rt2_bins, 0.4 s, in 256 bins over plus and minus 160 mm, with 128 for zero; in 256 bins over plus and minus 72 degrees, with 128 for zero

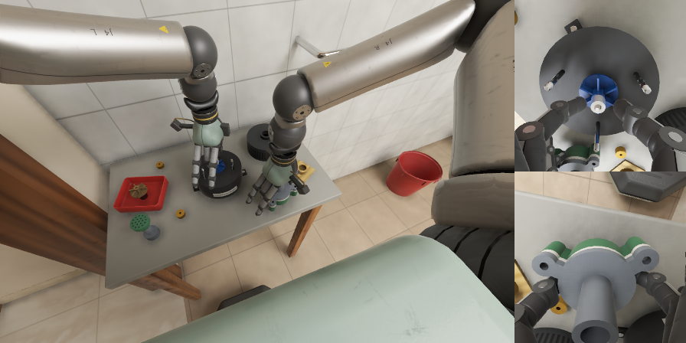R 404 -190 49, 0 0 -100, -31 95 0, 66, tips 0 -46 145, 23 89 140, 0 37 146, -23 89 140. L 533 -41 108, -3 1 -100, 86 -50 -3, 27, tips 0 23 145, 23 -102 130, 0 -22 146, -23 -102 129. Base. Camera 126 -27 556, 57 -20 -80, -33 -94 0

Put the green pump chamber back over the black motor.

0 128 128 132 128 128 128 152 128 128 128 128 125 130 128 128 128 128 123 131 128 128 128 128 128 128 200 128 128 128 128 128 128 128 128 128 128 128 128 128 128 128
